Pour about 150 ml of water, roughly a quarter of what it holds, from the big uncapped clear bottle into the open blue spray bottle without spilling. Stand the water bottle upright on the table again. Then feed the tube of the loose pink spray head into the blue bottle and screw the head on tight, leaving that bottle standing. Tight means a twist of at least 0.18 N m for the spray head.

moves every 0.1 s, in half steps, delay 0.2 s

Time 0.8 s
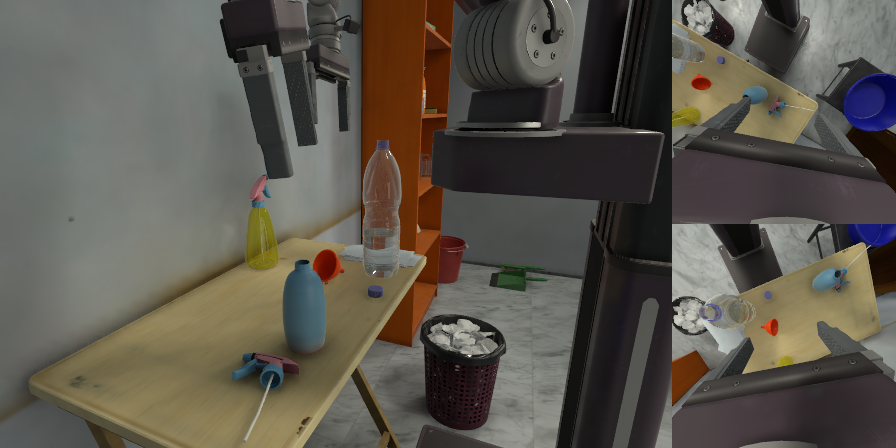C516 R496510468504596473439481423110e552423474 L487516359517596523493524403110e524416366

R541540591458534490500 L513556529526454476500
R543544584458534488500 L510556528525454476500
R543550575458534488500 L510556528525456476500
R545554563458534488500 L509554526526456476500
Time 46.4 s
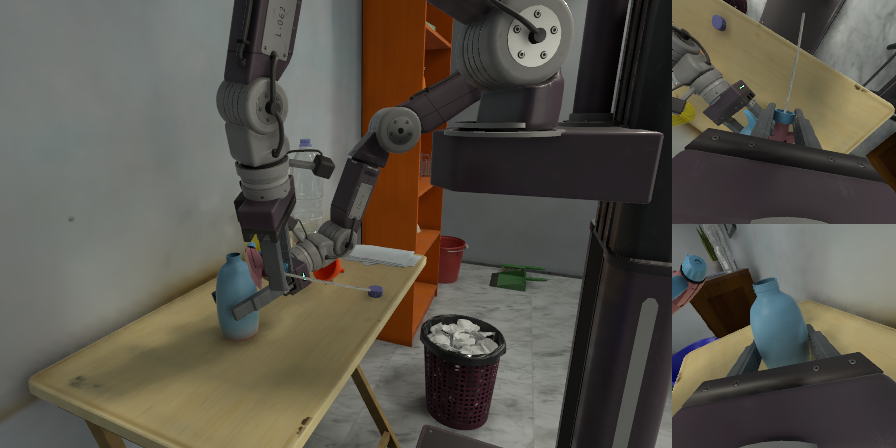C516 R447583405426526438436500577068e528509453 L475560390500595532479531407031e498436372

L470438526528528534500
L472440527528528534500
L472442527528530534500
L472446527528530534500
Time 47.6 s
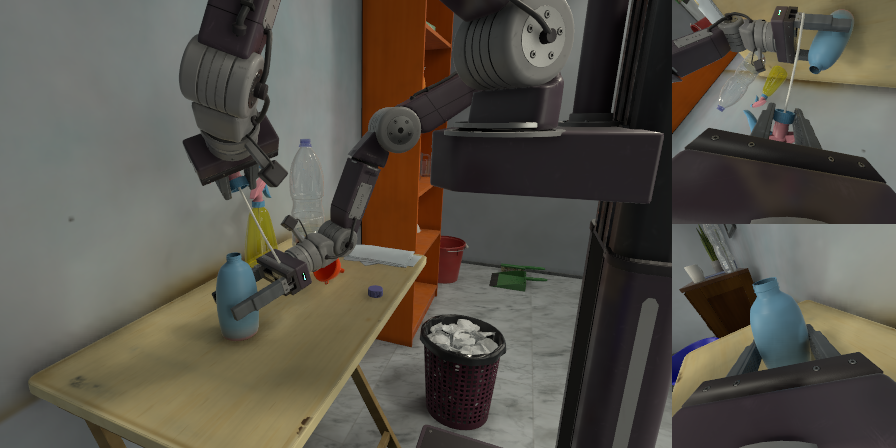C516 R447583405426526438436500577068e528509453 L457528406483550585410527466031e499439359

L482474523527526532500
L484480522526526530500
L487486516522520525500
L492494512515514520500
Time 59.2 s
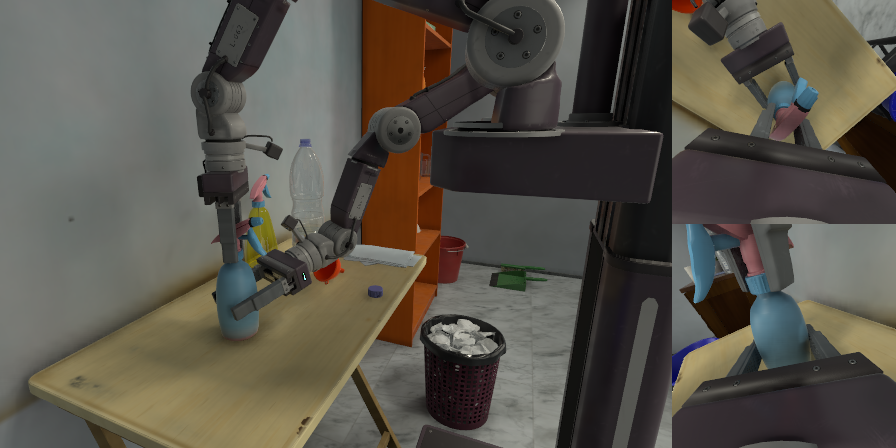C516 R447583405426526438436500577068e528509453 L452561409500600500481500402031e493445397

L503498501500608500500
L503498501500608500500
L504498500500608500500
L504498500500608500500
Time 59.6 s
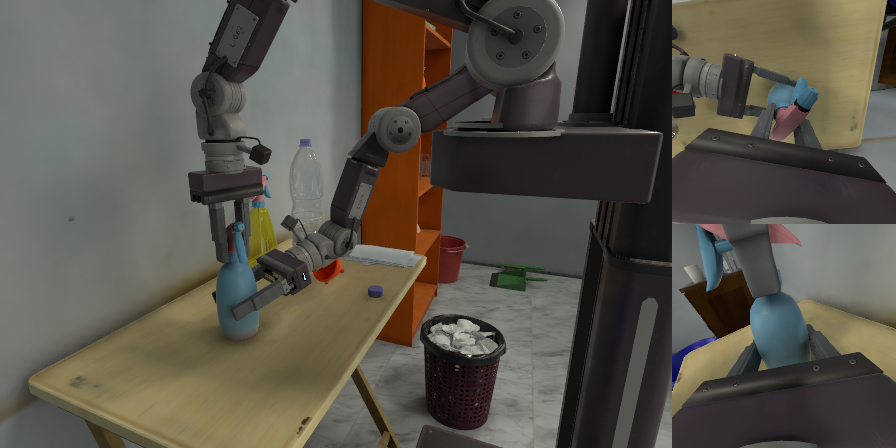C516 R447583405426526438436500577068e528509452 L452561409500600500417500444031e493445397

L503498501500608500500
L503498501500606500500
L503498501500606500500
L504498500500608500500
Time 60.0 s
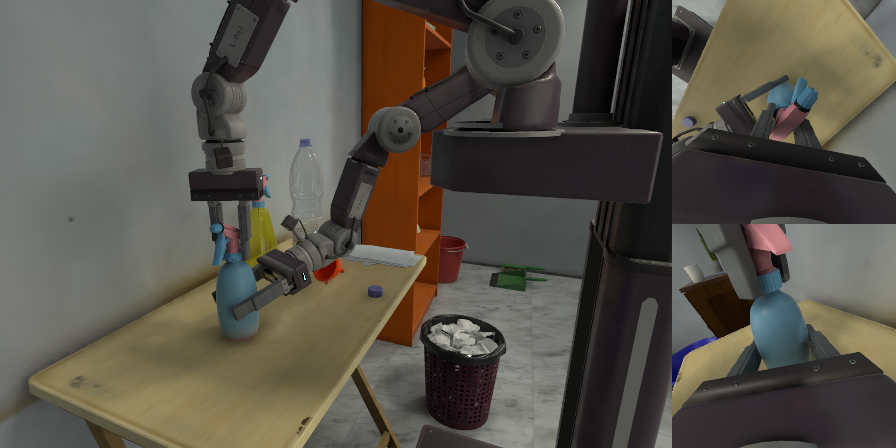C516 R447583405426526438436500577068e528509452 L452562409500600500402500519031e493445397

L503498501500608500500
L503498501499608498500
L503498501499608498500
L504498500500608500500
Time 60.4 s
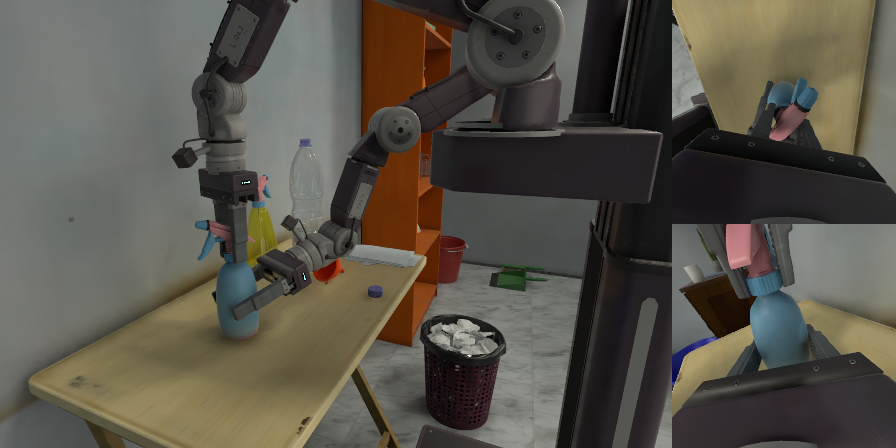C516 R447583405426526438436500577068e528509452 L452562409500600500445500583031e493445397

L504498500500600500500
L504498500499562498500
L503498501499524498500
hold
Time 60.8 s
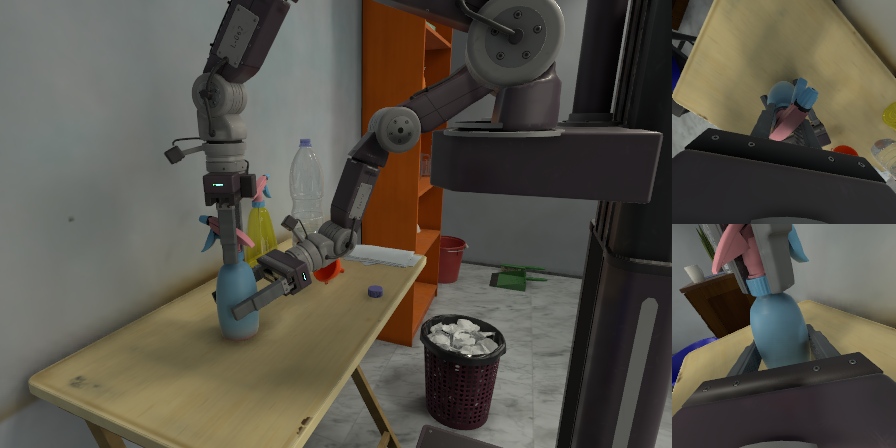C516 R447583405426526438436500577068e528509453 L452562409500600500507500600031e493445397

hold
L504496500500500500525
hold
hold
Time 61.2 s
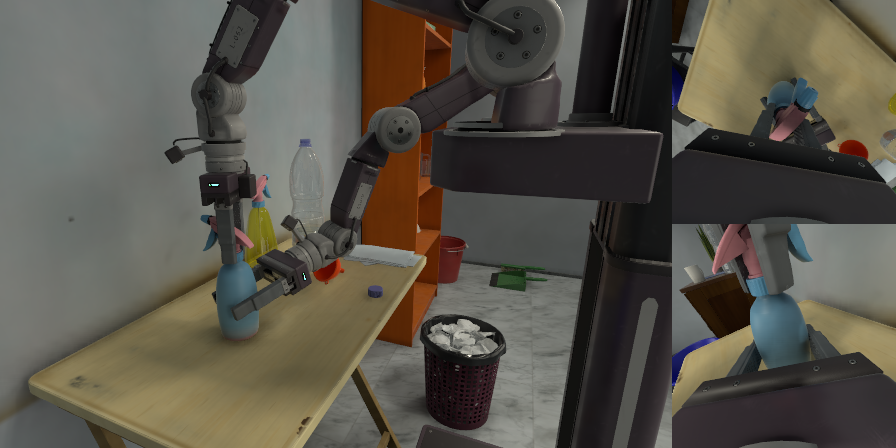C516 R447583405426526438436500577068e528509453 L452562409499600500510500600032e493445397

hold
hold
hold
L500494500
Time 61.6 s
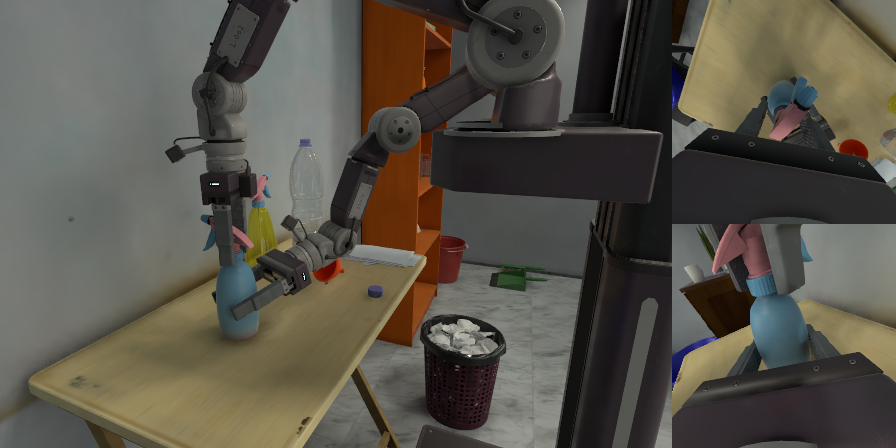C516 R447583405426526438436500577068e528509453 L453561409500600500510500600056e493445397

L502470499
L503440501
L503418501
L503408501
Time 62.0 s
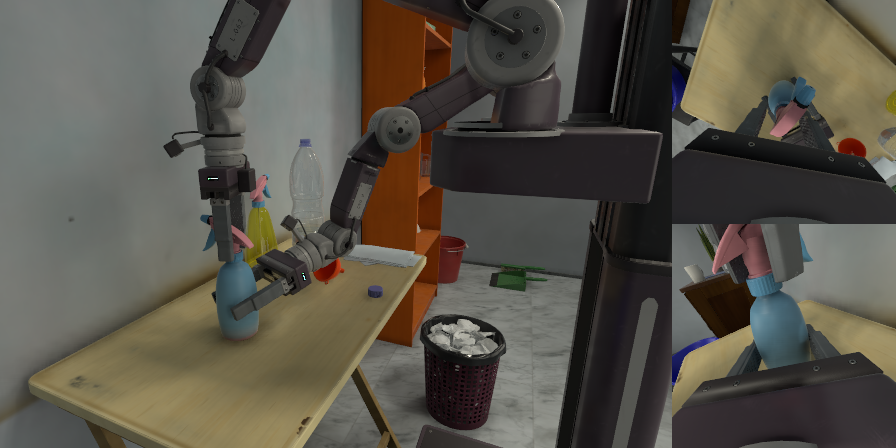C516 R447583405426526438436500577068e528509453 L452556409500600500509500600056e496441397

L503422501
L503444501499492498500
L503470501499456498500
L503488501499416498500
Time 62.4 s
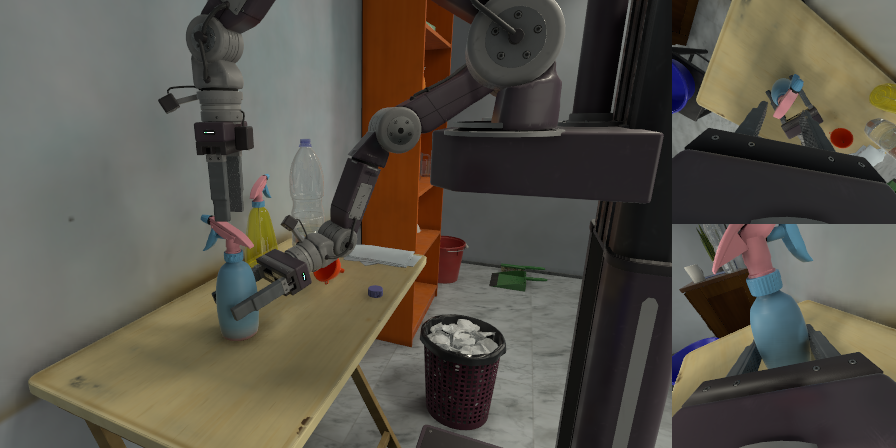C516 R447583405426526438436500577068e528509453 L453539409500600500504500600056e502433395

L503498501500396500500
L503500501500394500500
L503498501500394500500
L503498501500392500500
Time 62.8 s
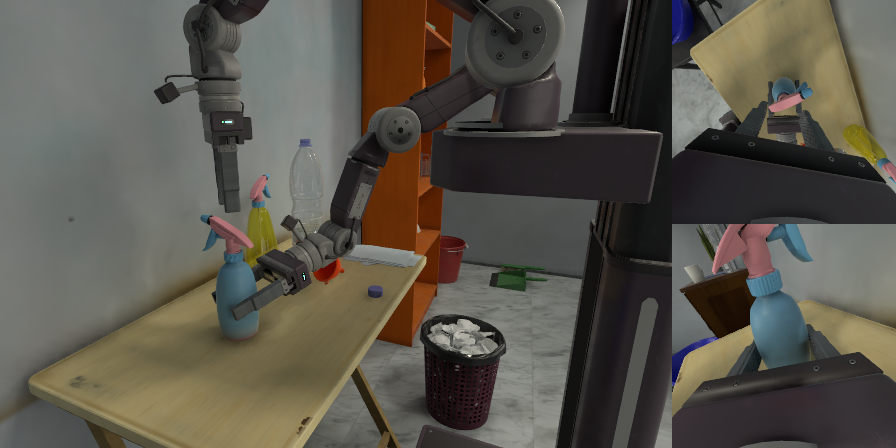C516 R447583405426526438436500577068e528509453 L452539409500600500435500576056e502433395

L503498501500392500500
L503498501500394500500
L503498501500394500500
L503498501499392498500
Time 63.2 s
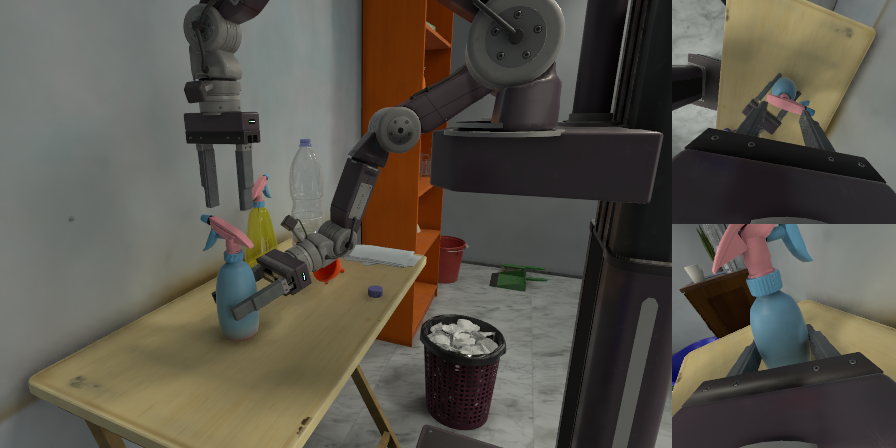C516 R447583405426526438436500577068e528509453 L452539409500600501402500518056e502433395

L503498501499392498500
L503498501498394501500
L504498500498394501500
L503498501500394500500
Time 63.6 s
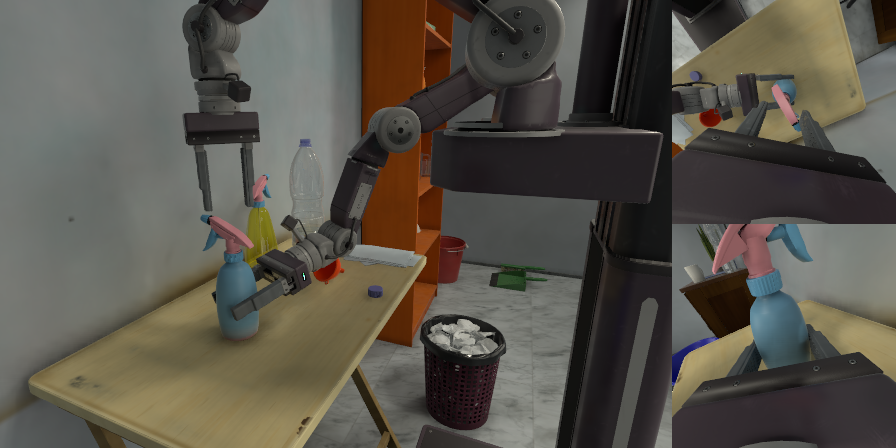C516 R447583405426526438436500577068e528509453 L452539409500600500418500443056e502433395

L502498499500392500500
L502498499500392500500
L503498501500394500500
L503498501500394500500
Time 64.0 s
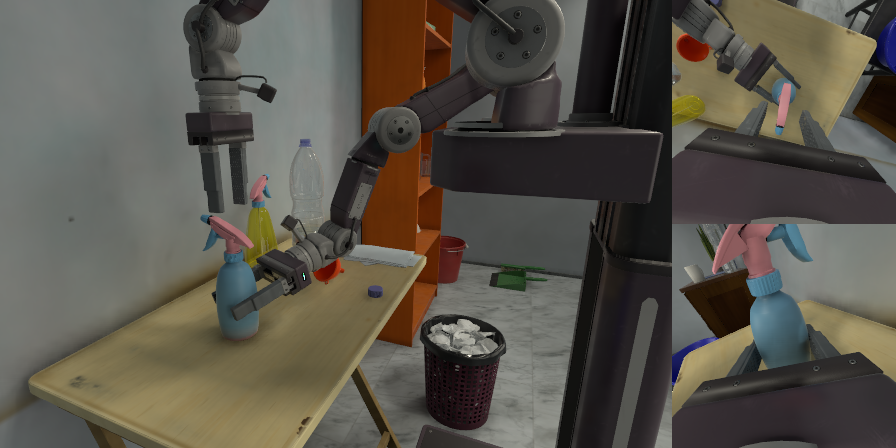C516 R447583405426526438436500577068e528509453 L452539409500600500483500401056e502433395

L503498501500392500500
L503498501500392500500
L503498501500394500500
L503498501500394500500
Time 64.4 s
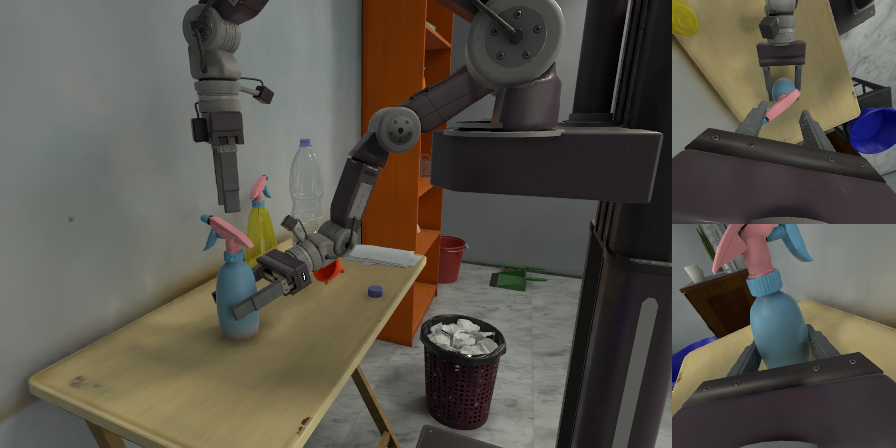C516 R447583405426526438436500577068e528509453 L452539409501600500565500424056e502433395

L503498501500392500500
L503496501498392501500
L503496501498394501500
L503498501501394502500
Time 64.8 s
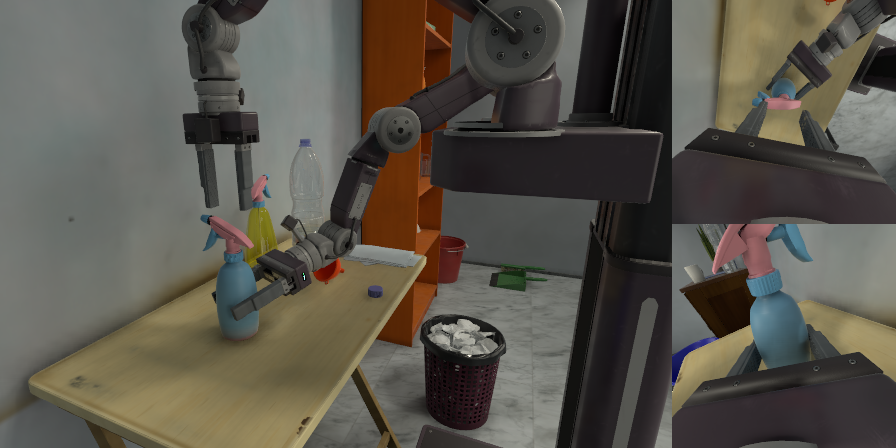C516 R447583405426526438436500577068e528509453 L452539409501600500599499483056e502433395

L503498501501392502500
L504498500500392500500
L503498501500394500500
L503504501498400501500
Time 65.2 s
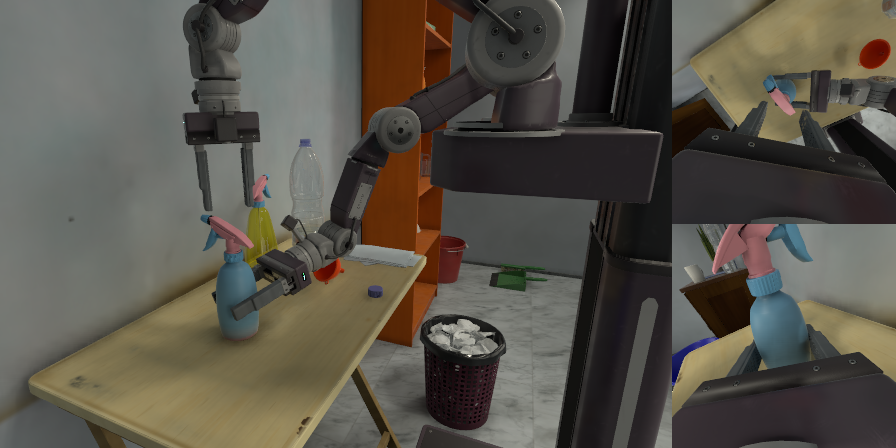C516 R447583405426526438436500577068e528509453 L453539409500600501582500558056e502433395

L503528501498436501500
L503554501
L503576501
L503584501
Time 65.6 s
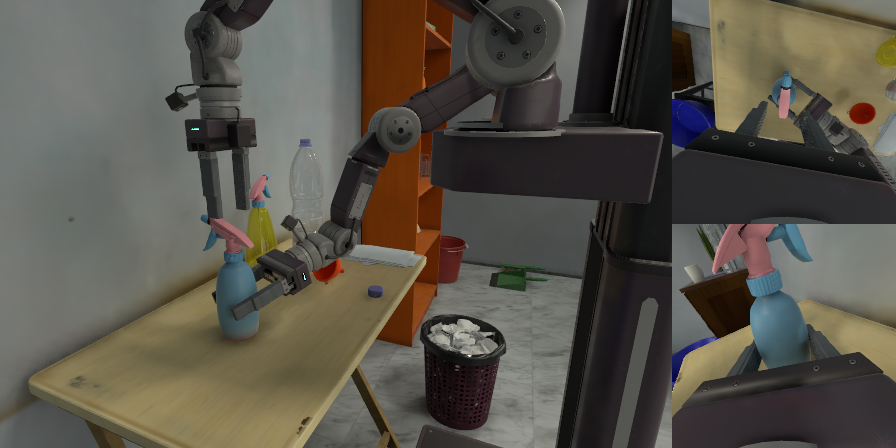C516 R447583405426526438436500577068e528509452 L453545409500600500546500589056e500436396

L503570501
L503548501
L503526501
L503512501
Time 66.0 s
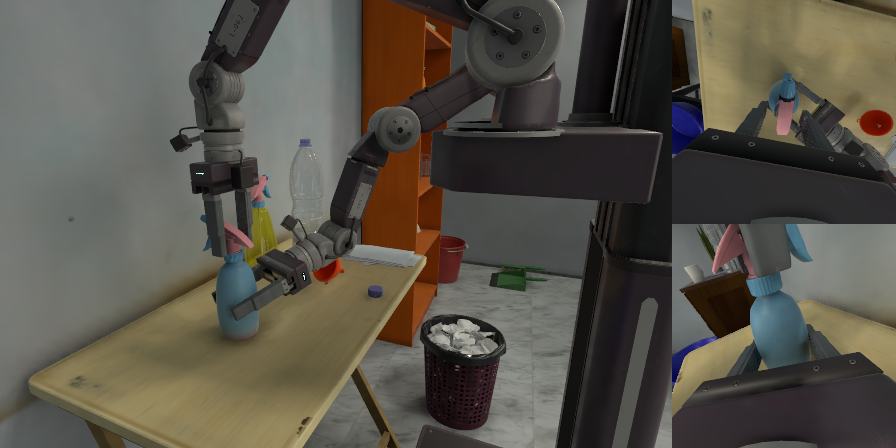C516 R447583405426526438436500577068e528509453 L453560409500600500546500589056e494444397

hold
hold
hold
L503498501500500500460
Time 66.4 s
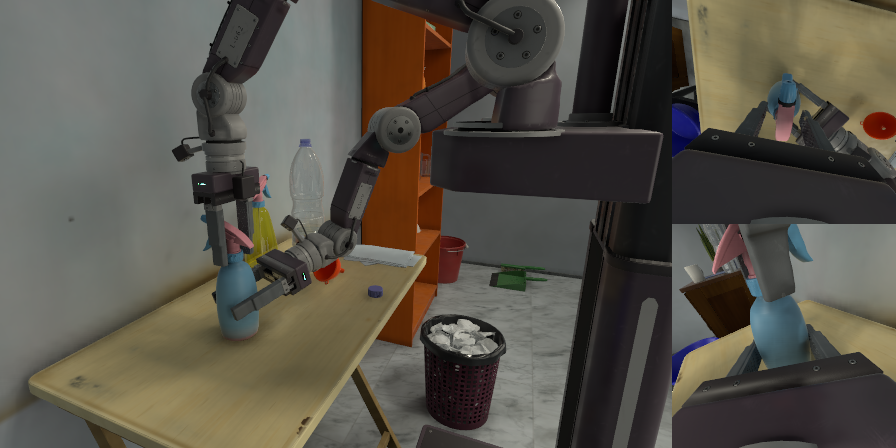C516 R447583405426526438436500577068e528509453 L453562409500600500546500589056e493445397

L503498501500500500460
L502498499500500500460
L502498499500500500469
hold
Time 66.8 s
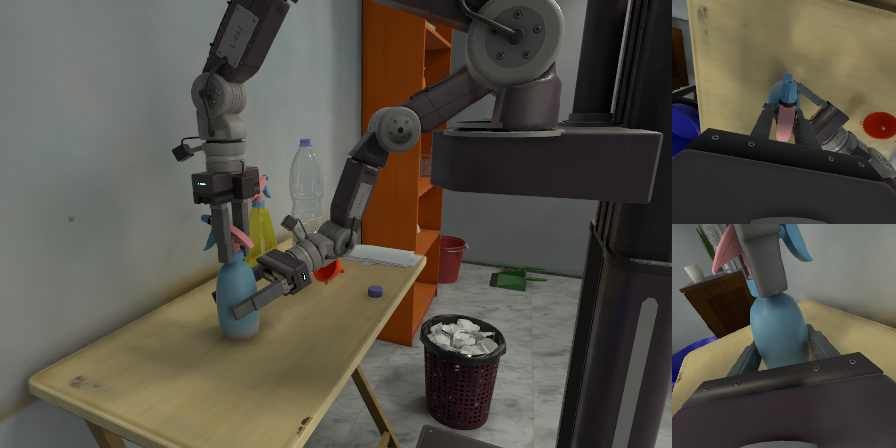C516 R447583405426526438436500577068e528509453 L453562409500600500546500589031e493445397

L503498501
hold
hold
hold
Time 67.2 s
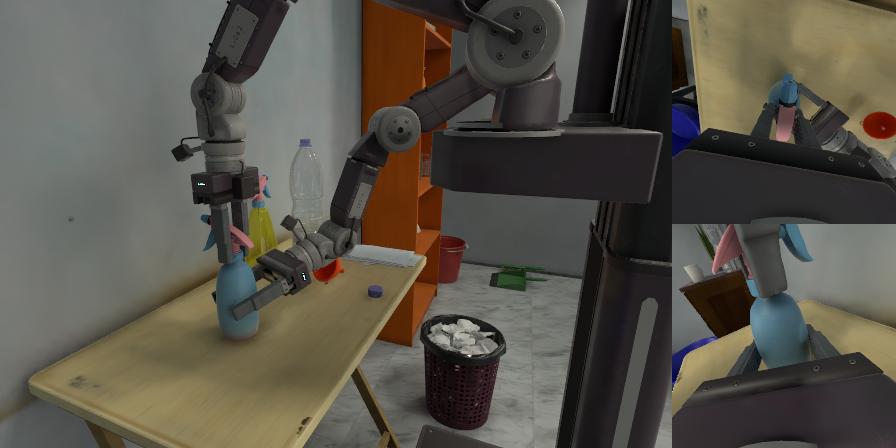C516 R447583405426526438436500577068e528509452 L453562409500600500546500589031e493445397

hold
L503498501500544500500
L503498501500590500500
L503498501500608500500
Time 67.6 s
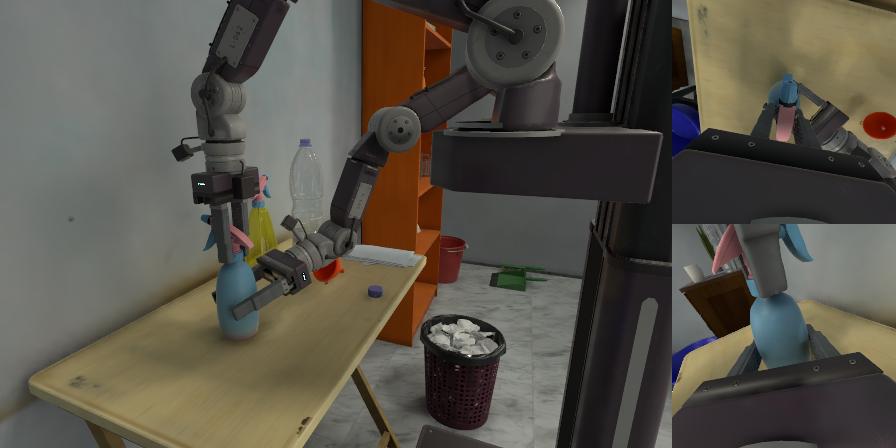C516 R447583405426526438436500577068e528509452 L453562409500600500556500583031e493445397

L503498501500610500500
L503498501502610499500
L503498501502610499500
L503498501502610499500
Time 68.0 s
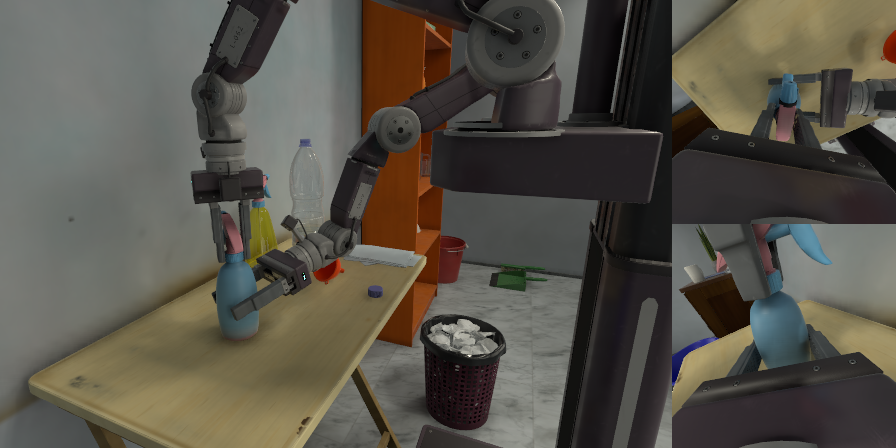C516 R447583405426526438436500577068e528509452 L452562409500600500599500517031e493446398

L503498501500610500500
L503498501500610500500
L503498501501612497500
L503498501501612497500
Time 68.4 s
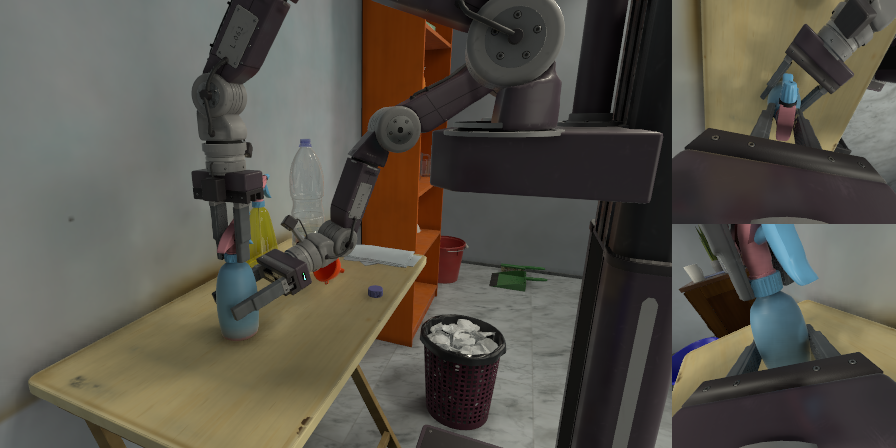C516 R447583405426526438436500577068e528509452 L452562409499600500574500433031e493445398

L504498500500610500500
L505498502500610500500
L504498500499610498500
L504498500499610498500
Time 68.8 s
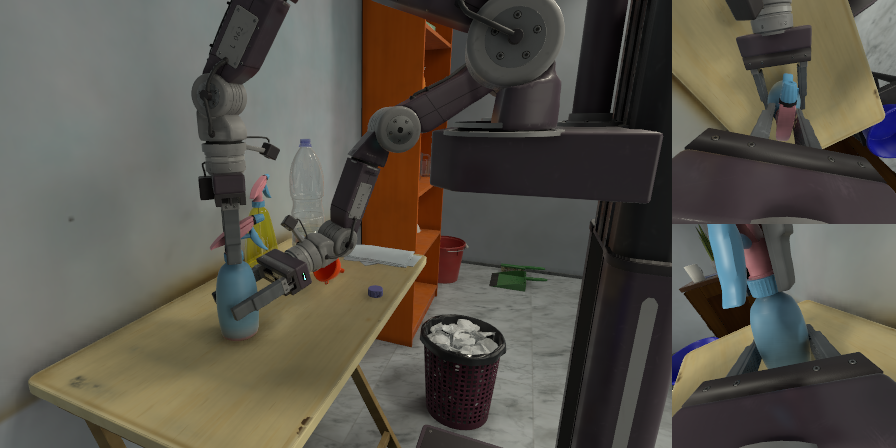C516 R447583405426526438436500577068e528509452 L452562409499600500512500401031e493445397

L504498500499610498500
L504498500499612498500
L504498500499612498500
L504498500499610498500
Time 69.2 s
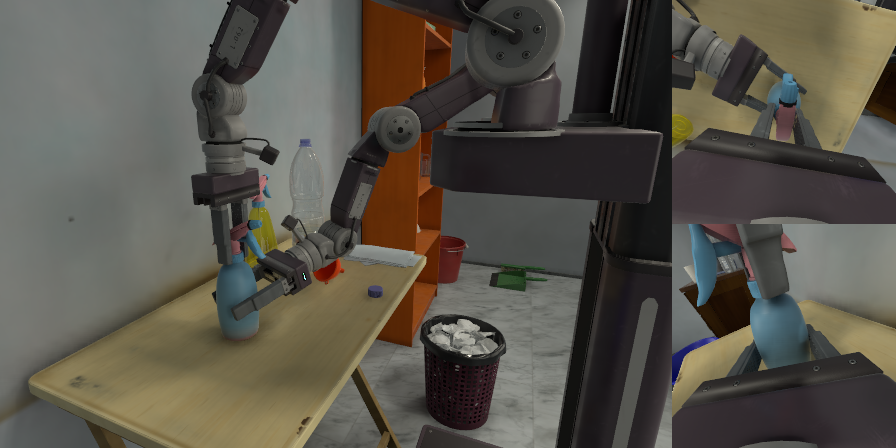C516 R447583405426526438436500577068e528509452 L452562409499600500436500423031e493446397

L504498500499610498500
L504498500497610499500
L504498498498610501500
L504498498500612500500
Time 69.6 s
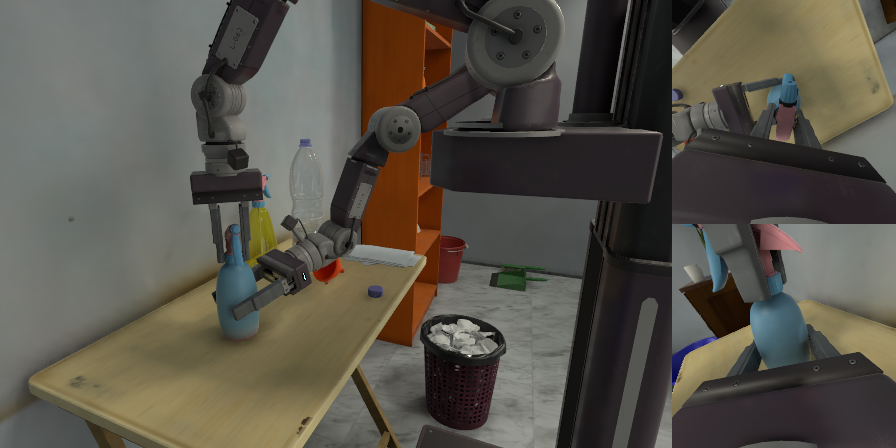C516 R447583405426526438436500577068e528509452 L452562409500600500400500493031e493446397

L502498499499612498500
L503498501498610501500
L503498501498604501500
L503498501498580501500
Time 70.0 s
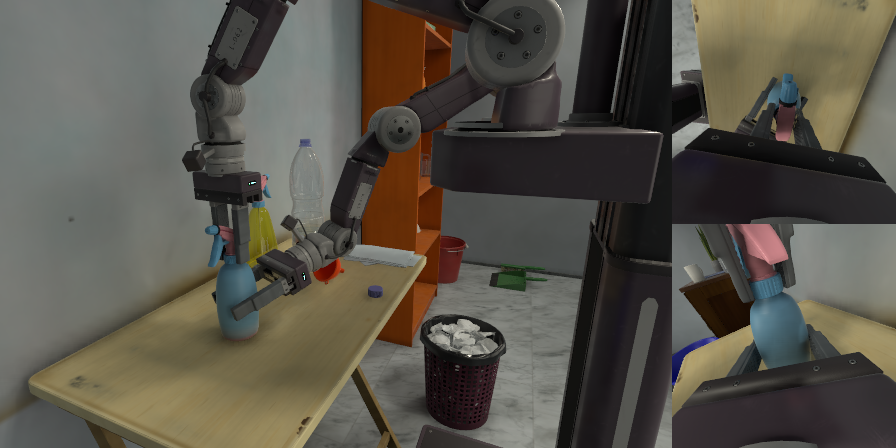C516 R447583405426526438436500577068e528509452 L452562409500600501426500567031e493446397

L502498499500552500500
L502498499500538500500
L502498499500534500500
L503498501498534501500
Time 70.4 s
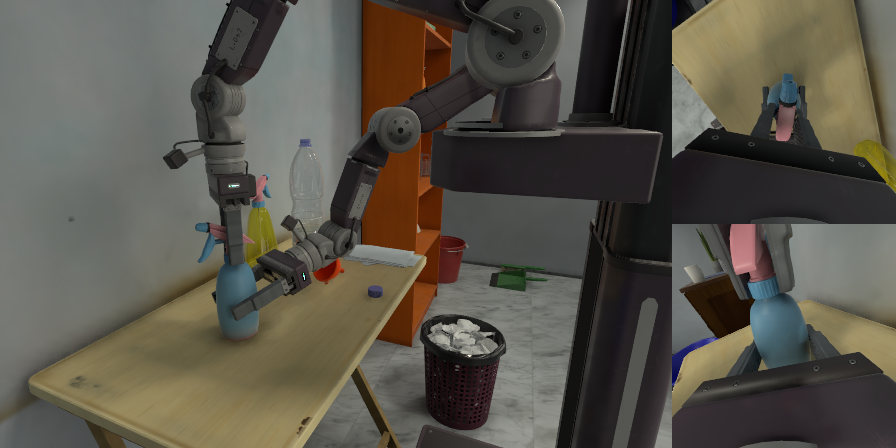C516 R447583405426526438436500577068e528509452 L452562409500600501463499593031e493446397

L503498501498534501500
L503498501500534500500
L502498499500534500500
L502498499500526500500
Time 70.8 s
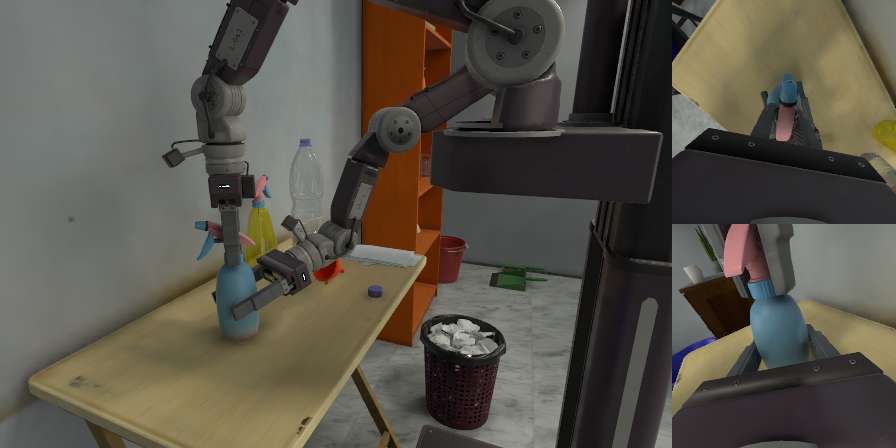C516 R447583405425526439437500577068e528509452 L452562409500600500490500599031e493446397

R503498501500500500500 L503498501500492500500
hold
hold
hold
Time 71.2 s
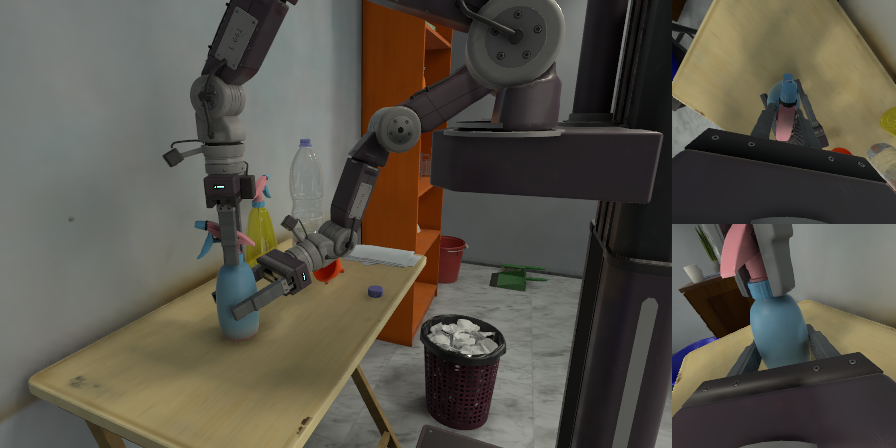C516 R447583405426526438436500577068e528509453 L453562409500600500491500600031e493446397

hold
L503498501500502500500
L503498501500506500500
L503498501500510500500
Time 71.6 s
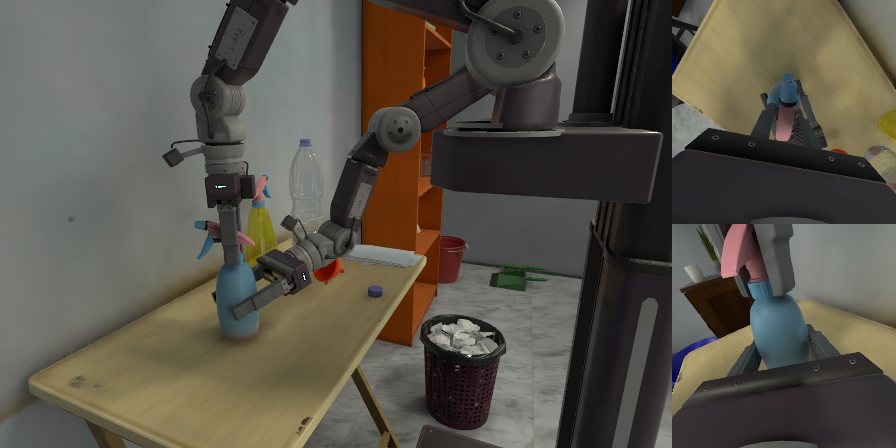C516 R447583405426526438436500577068e528509452 L453562409500600500491500600031e493446397

L503498501500510500500
L503498501500508500500
hold
hold
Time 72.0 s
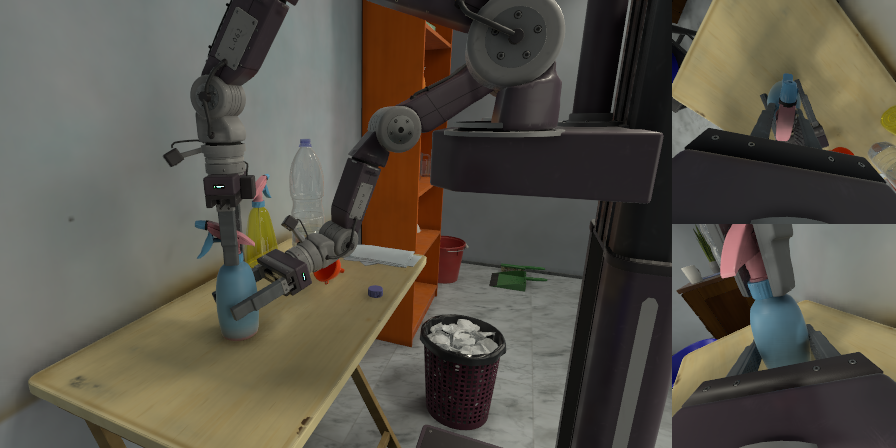C516 R447583405425526439437500578068e528509452 L452562409500600500496500600031e493446397

L502498499500502500529
hold
hold
hold
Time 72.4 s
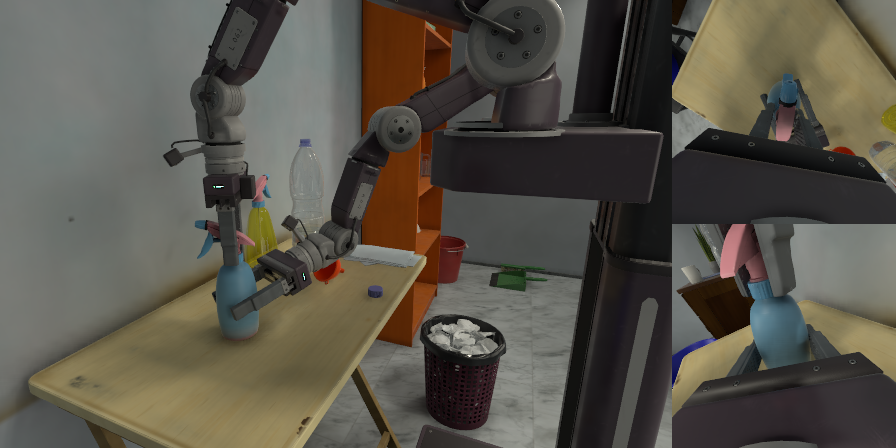C516 R447583405425526439437500578068e528509452 L452562409501600500496500600060e493446397

hold
hold
L503496501
L503488501
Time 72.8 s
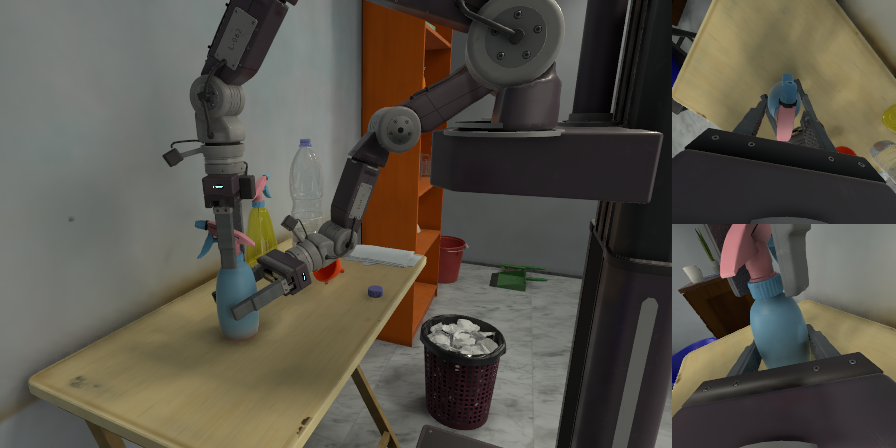C516 R447583405425526439437500577068e528509452 L452562409501600500497500600060e493446397

L503476501
L503460501
L503444501
L499428503
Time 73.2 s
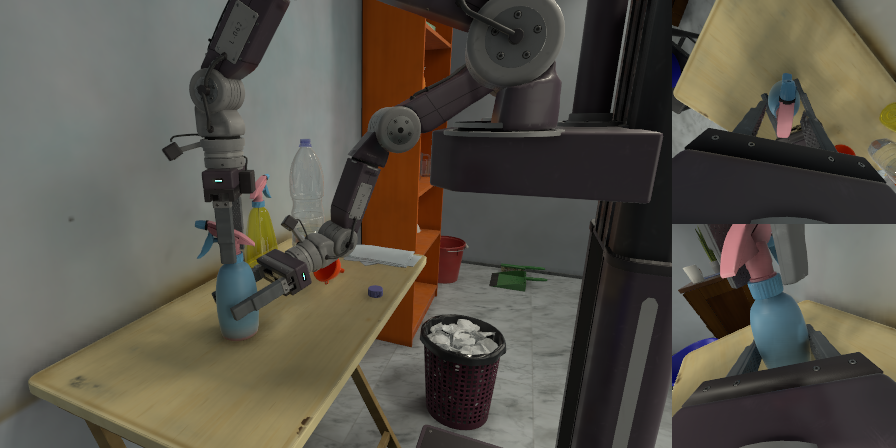C516 R447583405425526439437500577068e528509452 L452558409500600500497500600060e494443397

R503496501 L493422505
R506490499 L482430510
R510484498500498500500 L472442516
R525480492500494500500 L465460520
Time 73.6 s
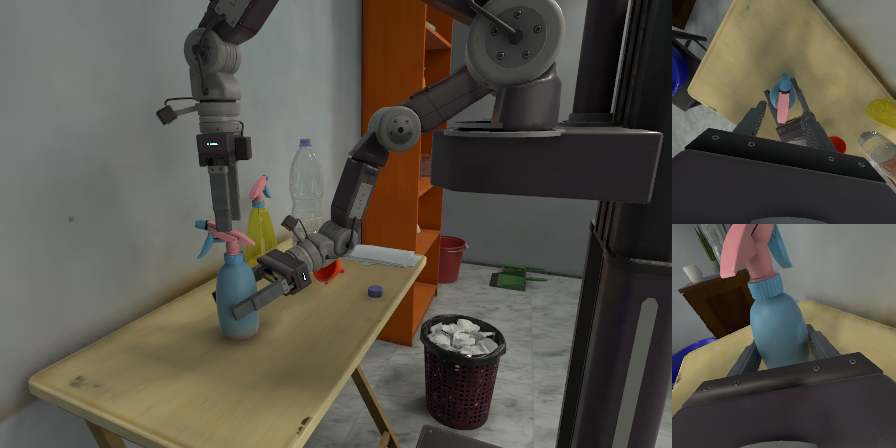C516 R447582405425526439437500577068e528508452 L450543410500600500497500600060e499436396

R539478485500490500500 L464478518
R560480476498486501500 L470490515
R574486470498482501500 L479496511
R586492467499480503500 L490498507
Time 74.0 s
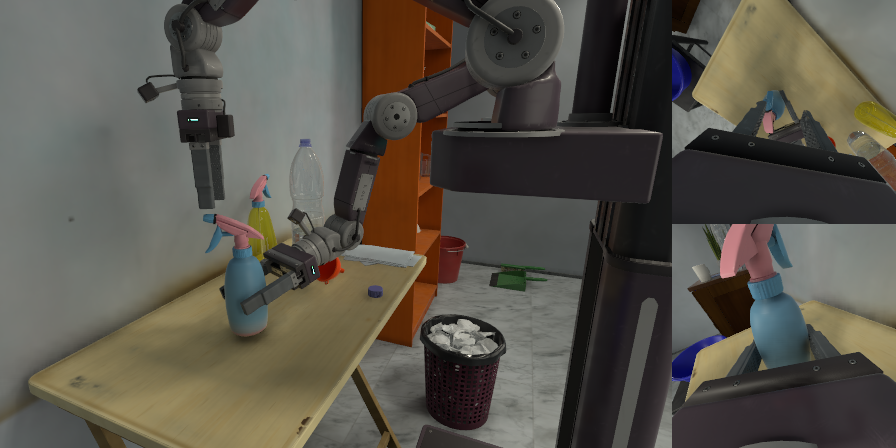C516 R455579402429527435432500573068e525501451 L443537414501600500497500600060e497440397

R588496466499478503500
R581502470498480501500
R570508474500482500500
R551514482500488500500
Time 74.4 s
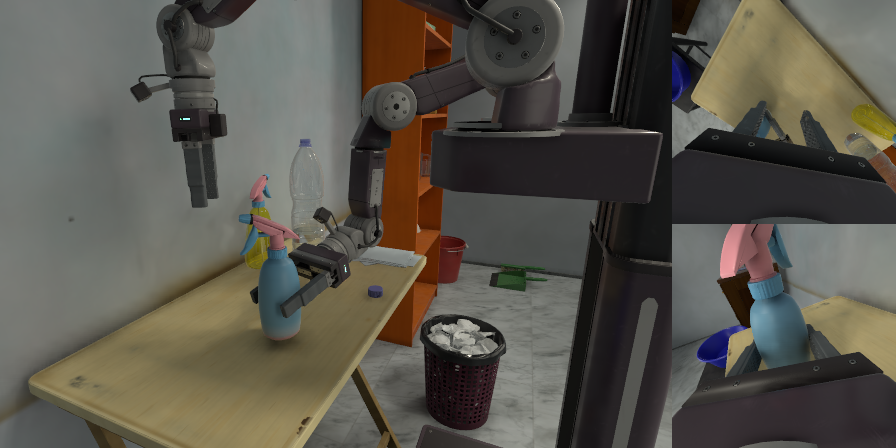C516 R474579395440526425422500562068e525498449 L441537414501600500497500600060e496441397

R534518488500492500500
R517514495
R506508499
R503504501
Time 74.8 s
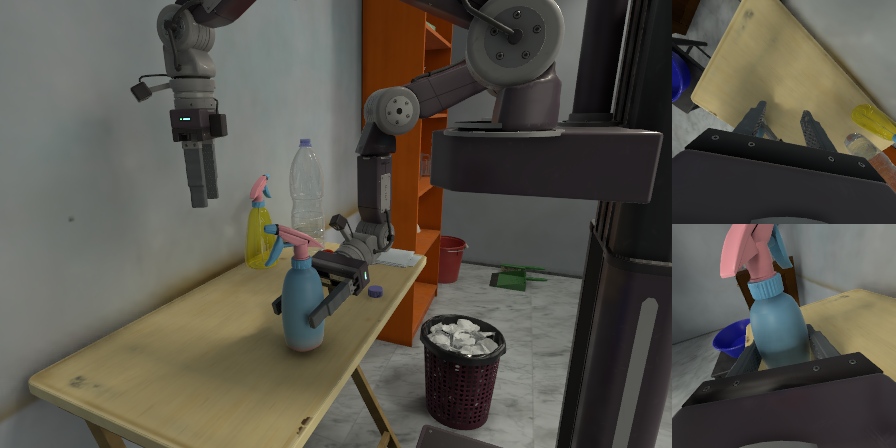C516 R480582392443526422419500559068e526501448 L441537414501600500497500600060e496441397

R503500501
hold
hold
hold
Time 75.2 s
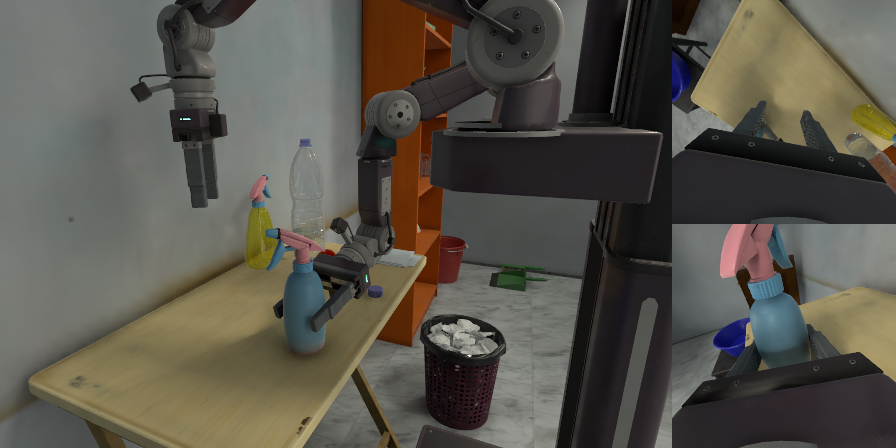C516 R480583393444526422419500559068e526501448 L441537414501600500497500600060e496441397

R503498501498500501535
hold
hold
hold
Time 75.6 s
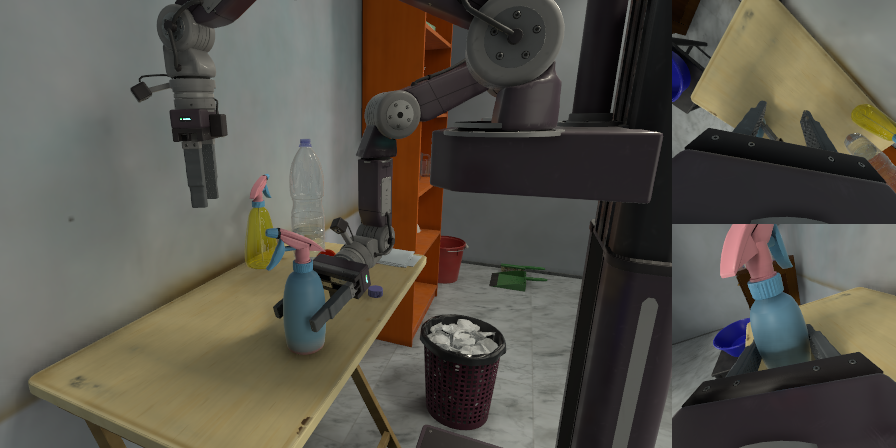C516 R480583393443526422419500559074e526502448 L441537414501600500497500600060e496441397

hold
hold
hold
hold
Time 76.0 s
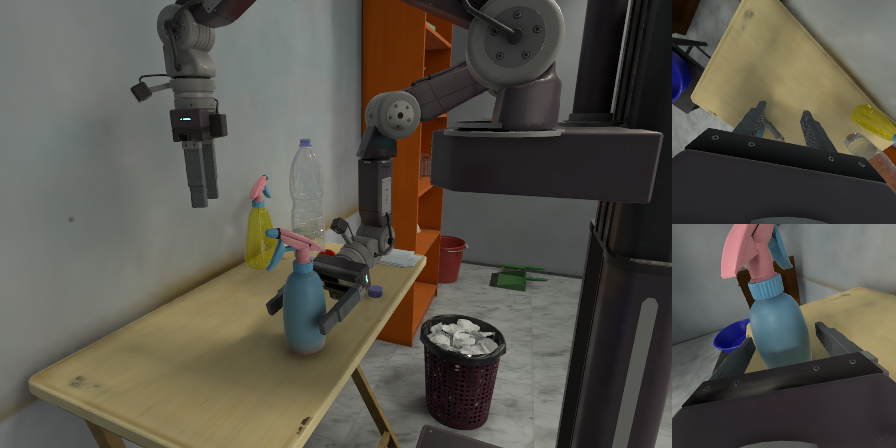C516 R480583393443526422419500559103e526502448 L441537414501600500497500600060e496441397

hold
R507496506
R512494512
R519490524
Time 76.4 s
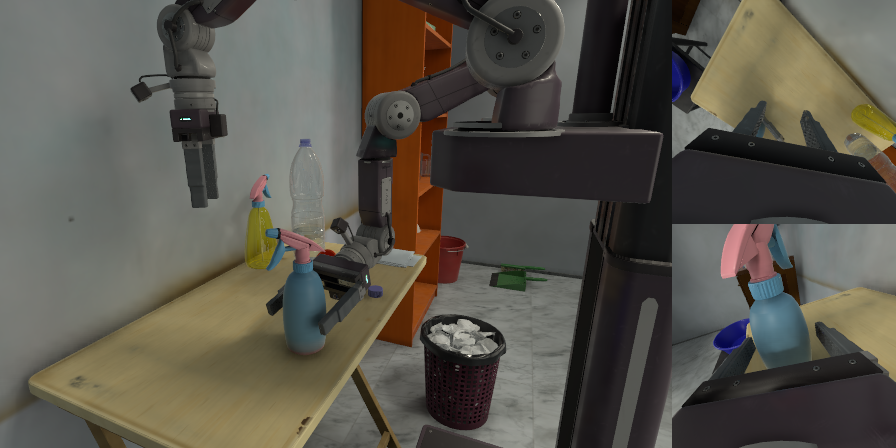C516 R480582393443526422419500559103e526502448 L441537414501600500497500600060e496441397

R526488535
R532484545 L503498503
R537482550
R536482548 L503498501
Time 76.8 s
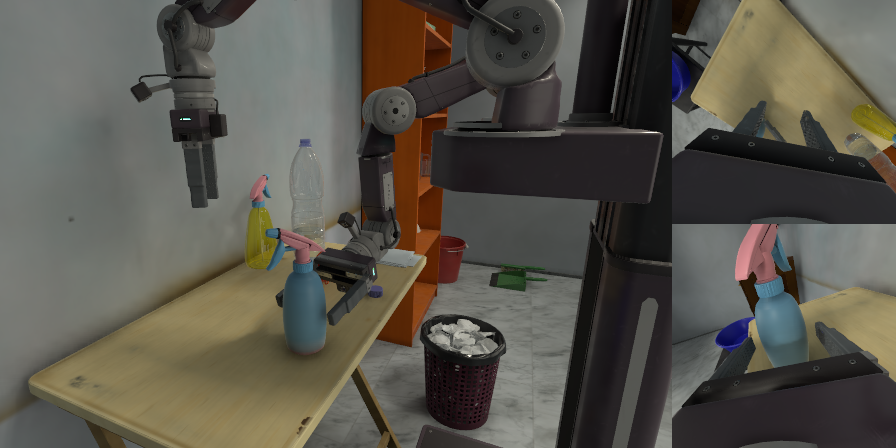C516 R485580400443526422419500559103e524499453 L441537414501600500497500600060e496441397

R530484539
R521488528
R514494518
R508496508
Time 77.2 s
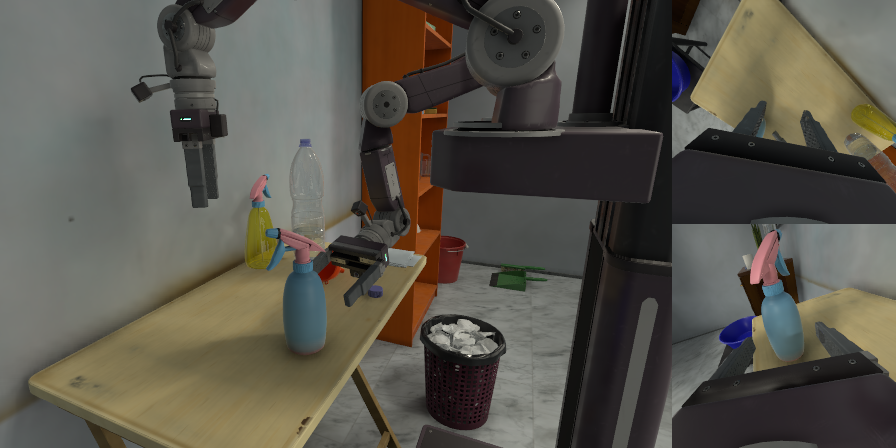C516 R491577408443526422419500559103e523496461 L441537415501600500497500600060e496441397

hold
hold
hold
R503498501
